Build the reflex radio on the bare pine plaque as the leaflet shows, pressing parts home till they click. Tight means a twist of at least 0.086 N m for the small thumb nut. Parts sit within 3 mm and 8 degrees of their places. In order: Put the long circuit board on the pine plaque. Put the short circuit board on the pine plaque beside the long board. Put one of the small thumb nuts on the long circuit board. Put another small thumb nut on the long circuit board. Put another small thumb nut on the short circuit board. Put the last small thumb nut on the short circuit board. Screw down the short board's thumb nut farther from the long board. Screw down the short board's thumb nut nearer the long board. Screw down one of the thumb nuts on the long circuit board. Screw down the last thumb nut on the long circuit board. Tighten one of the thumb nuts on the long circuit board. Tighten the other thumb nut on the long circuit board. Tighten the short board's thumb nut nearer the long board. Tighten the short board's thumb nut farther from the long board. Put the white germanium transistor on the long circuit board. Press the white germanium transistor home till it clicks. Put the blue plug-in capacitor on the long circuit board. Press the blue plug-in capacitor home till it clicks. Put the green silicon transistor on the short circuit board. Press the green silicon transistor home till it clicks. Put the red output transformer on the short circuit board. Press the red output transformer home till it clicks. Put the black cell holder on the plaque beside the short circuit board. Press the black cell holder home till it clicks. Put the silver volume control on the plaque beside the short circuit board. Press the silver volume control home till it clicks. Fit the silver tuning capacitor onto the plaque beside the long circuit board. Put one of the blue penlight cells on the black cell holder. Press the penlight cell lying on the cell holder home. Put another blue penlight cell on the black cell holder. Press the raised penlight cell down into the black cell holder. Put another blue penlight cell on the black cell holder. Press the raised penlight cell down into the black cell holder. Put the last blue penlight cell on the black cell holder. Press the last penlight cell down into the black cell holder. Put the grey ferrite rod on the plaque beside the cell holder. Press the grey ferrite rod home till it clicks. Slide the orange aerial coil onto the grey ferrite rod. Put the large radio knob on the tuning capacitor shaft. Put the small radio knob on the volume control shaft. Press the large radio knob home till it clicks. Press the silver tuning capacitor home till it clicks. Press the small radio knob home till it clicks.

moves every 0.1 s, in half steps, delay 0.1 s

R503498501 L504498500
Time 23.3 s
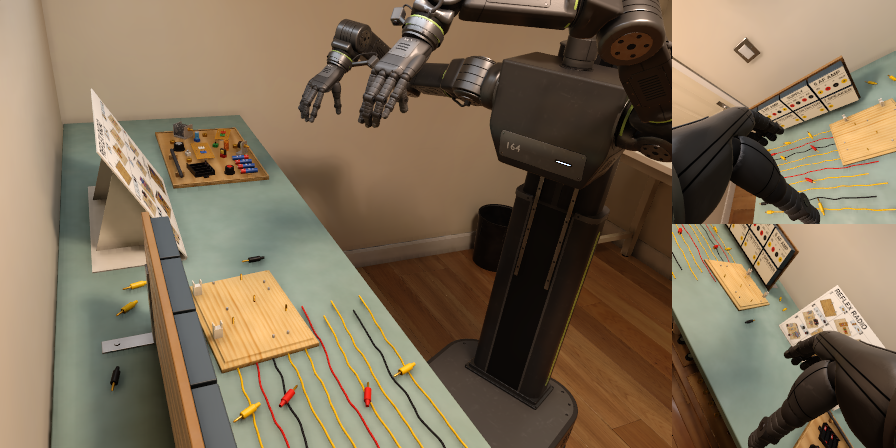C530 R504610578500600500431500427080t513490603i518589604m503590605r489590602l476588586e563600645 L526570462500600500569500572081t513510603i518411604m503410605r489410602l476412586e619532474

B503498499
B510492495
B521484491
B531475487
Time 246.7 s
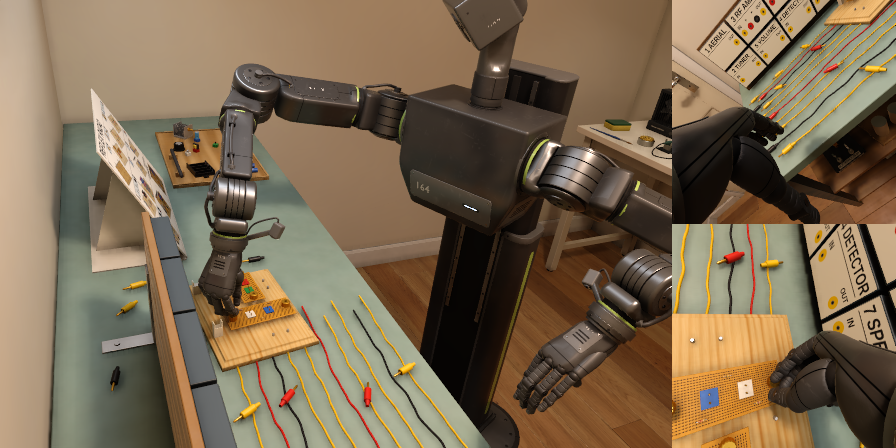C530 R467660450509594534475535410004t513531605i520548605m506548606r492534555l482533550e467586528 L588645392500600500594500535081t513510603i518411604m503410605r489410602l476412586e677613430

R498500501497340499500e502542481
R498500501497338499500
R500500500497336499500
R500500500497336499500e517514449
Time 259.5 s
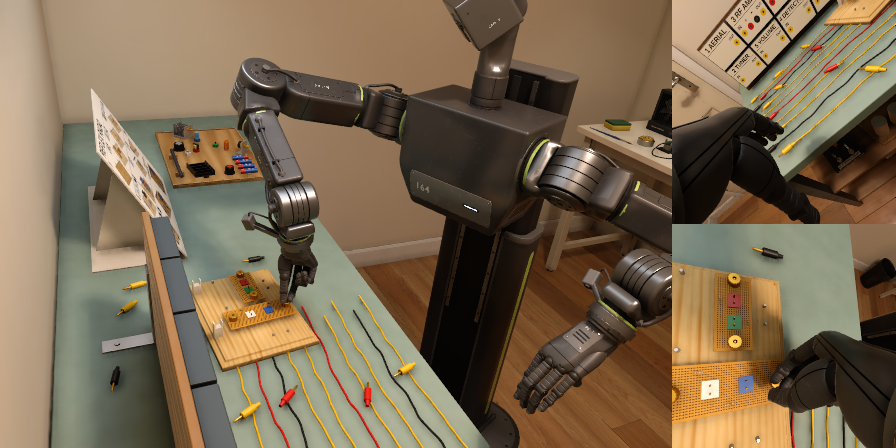C530 R490661460488589456524545586003t513531605i519546605m505547605r492534555l482533550e470581521 L588645392500600500594500535081t513510603i518411604m503410605r489410602l476412586e677613430

R499508498498630501500i501502500e501500497
R498506496500648500500i501504501e502494499
R497506499500654500500
R496506500500658500500i501505501m500503501e502488504
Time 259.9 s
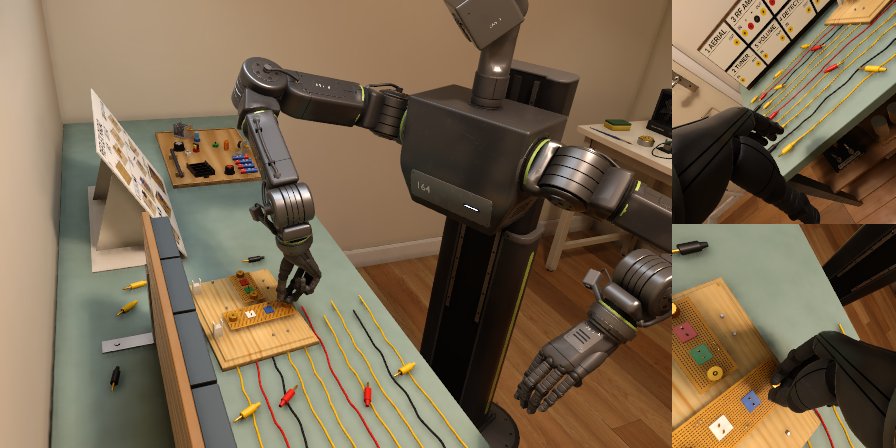C530 R490662461463589473571546553001t513531605i519545604m505546604r492534555l482533550e470581521 L589645392500600500594500535081t513510603i518411604m503410605r489410602l476412586e677613430

R496506500500658500500i502505502
R496506502500658500500i502506502m500504502e496494515
R496504502500658500500i502506502
R495504504498658501500i502507502e491506522
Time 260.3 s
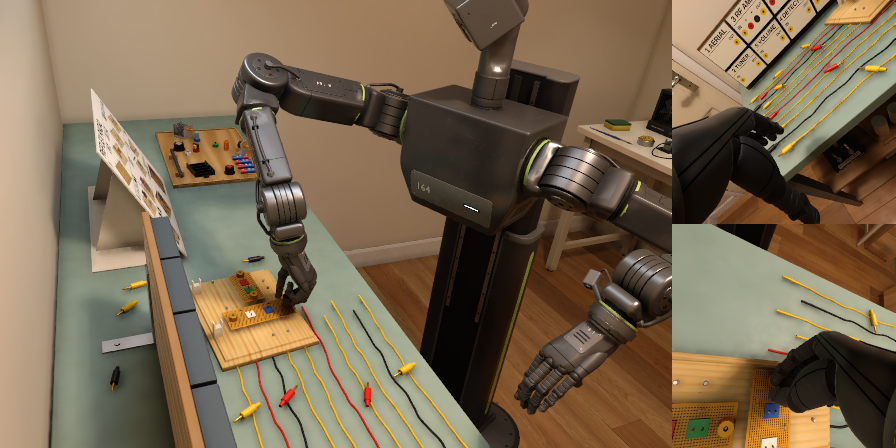C530 R489662461455589510587546482001t513531605i520545604m505546604r492534555l482533550e470579522 L589645392500600500594500535081t513510603i518411604m503410605r489410602l476412586e677613430

R495504504498660501500i502508503m501504503
R496506506498660501500m501504503e490508525
R498506505497658499500i501508502m501504502
R498508505499658498500i501508502e492510520
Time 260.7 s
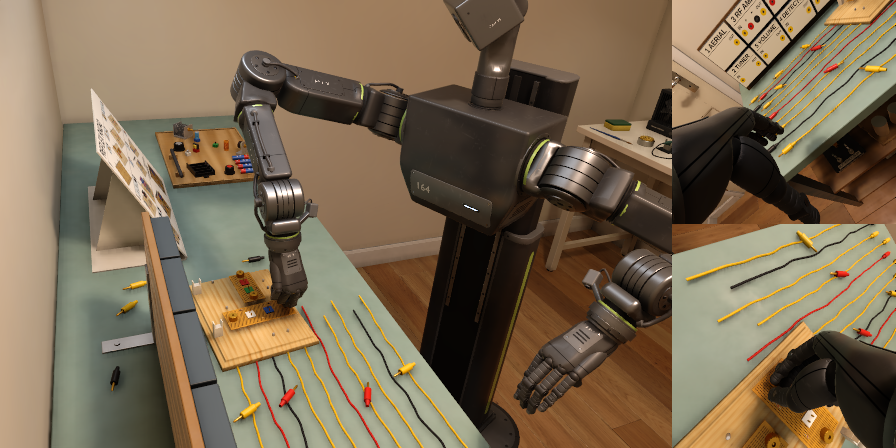C530 R489661462477589540543546422002t513531605i520546605m505547605r492534555l482533550e469578525 L588645392500600500594500535081t513510603i518411604m503410605r489410602l476412586e677613430

R498508505500658500500m500504502e496502511
R500506504500658500500i502509503m500505502
R500506504500658500500
R500506504500658500500
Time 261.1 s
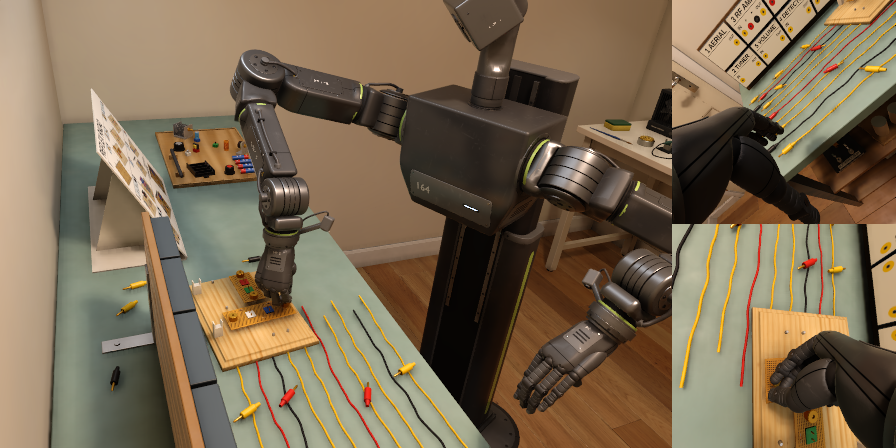C530 R490661463515589544470546416002t513531605i519546605m505547605r492534555l482533550e468579527 L588645392500600500594500535081t513510603i518411604m503410605r489410602l476412586e677613430

R500508504500660500500i502510503e499510494
R500508504501660502500i502510502
R500508504501660502500i502511502
R502506504501650502500i503511502
